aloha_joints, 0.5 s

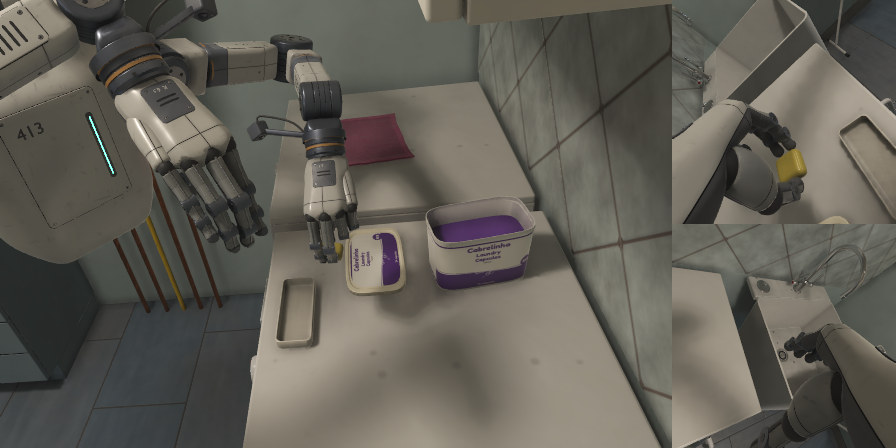R joints 115 13 -80 94 -102 98 -101, 441 37 376, 0 0 -100, 100 0 0, 96, tips 15 -12 123, 21 106 124, 4 106 125, -13 107 122, -28 104 102. L joints -11 75 8 127 83 -57 -15, 366 232 153, 7 1 -100, -68 73 -4, 30, tips 15 -24 124, 24 -68 125, 6 -69 125, -10 -41 59, -21 -40 54. Torso joints 640. Camera 876 -173 690, -61 51 -61, 70 71 -11
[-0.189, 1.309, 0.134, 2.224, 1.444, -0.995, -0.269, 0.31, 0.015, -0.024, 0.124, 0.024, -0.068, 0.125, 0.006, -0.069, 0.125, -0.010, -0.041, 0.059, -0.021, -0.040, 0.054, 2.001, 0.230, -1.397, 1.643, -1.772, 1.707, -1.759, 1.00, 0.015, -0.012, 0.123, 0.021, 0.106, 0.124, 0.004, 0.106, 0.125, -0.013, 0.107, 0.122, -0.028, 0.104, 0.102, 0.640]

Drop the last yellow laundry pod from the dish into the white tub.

[0.114, 1.330, -0.027, 1.718, 1.725, -1.131, -0.804, 0.15, 0.016, -0.030, 0.123, 0.023, -0.064, 0.124, 0.006, -0.067, 0.124, -0.010, -0.041, 0.059, -0.021, -0.041, 0.053, 2.002, 0.229, -1.397, 1.642, -1.772, 1.708, -1.760, 1.00, 0.015, -0.012, 0.123, 0.021, 0.106, 0.124, 0.004, 0.106, 0.125, -0.013, 0.107, 0.122, -0.028, 0.104, 0.102, 0.640]
